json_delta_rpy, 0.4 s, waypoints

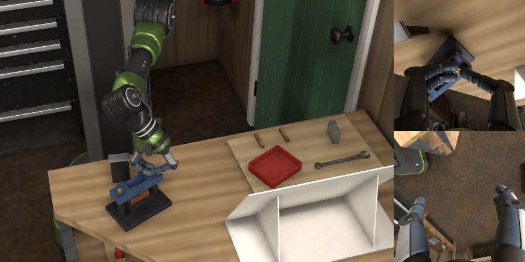R 660 -198 185, 0 0 -100, 100 0 0, 126, tips 0 -75 146, 12 74 147, -12 74 147. L 542 245 99, 0 -1 -100, 13 99 -1, 2, tips 0 9 129, 12 -9 130, -12 -9 130. Base. Camera 1667 447 1285, -74 -6 -67, -8 100 0

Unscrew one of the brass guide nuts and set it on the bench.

{"right": {"position": {"x": 0.7, "y": 0.5, "z": -0.4}, "rotation": {"roll": 0.0, "pitch": 0.1, "yaw": 0.0}}, "left": {"position": {"x": -1.4, "y": 0.3, "z": -0.6}, "rotation": {"roll": 0.7, "pitch": 0.2, "yaw": 38.7}, "grip": 0.00, "thumb": {"thumb_x": 0.0, "thumb_y": -1.0, "thumb_z": 0.1}, "index": {"index_x": 0.0, "index_y": 2.0, "index_z": -0.3}, "middle": {"middle_x": 0.0, "middle_y": 2.3, "middle_z": -0.3}}, "base": {"forward": 0.1, "left": -0.1, "turn_left": 0.0}}
